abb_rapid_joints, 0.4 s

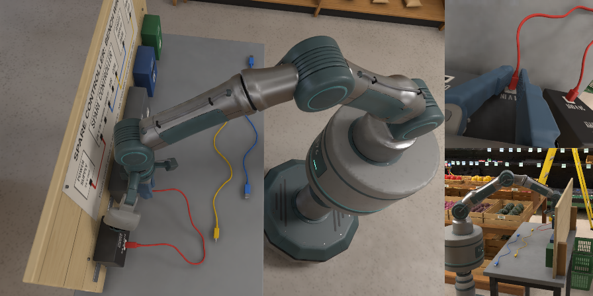R joints -17 51 67 7 61 14, 690 227 930, -1 10 -99, 0 99 10, 12. Torso joints 164. Base. Camera 548 491 1801, -5 -43 -90, -99 -6 8
MoveAbsJ [-16.9,50.6,66.9,6.6,61.2,14.0], vmax, fine, tool0;
g_MoveTo 12.3;
Set_torso [164.1];
Set_base [0.0,0.0,0.0];

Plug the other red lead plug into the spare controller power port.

MoveAbsJ [-16.7,52.1,64.3,6.5,62.1,13.9], vmax, fine, tool0;
g_MoveTo 0.0;
Set_base [0.1,0.1,0.0];
